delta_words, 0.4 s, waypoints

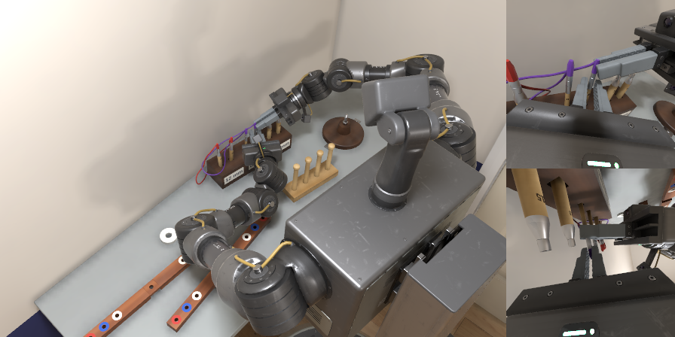R 25 1096 1082, -83 41 -38, 41 0 -91, 7. L 15 1135 1078, -20 18 96, 98 0 20, 13. Base. Camera 1246, 1 77 64, 100 -1 0

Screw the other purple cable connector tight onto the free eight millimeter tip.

R down 1 close 7 L left 1 up 1 close 3 B500500500
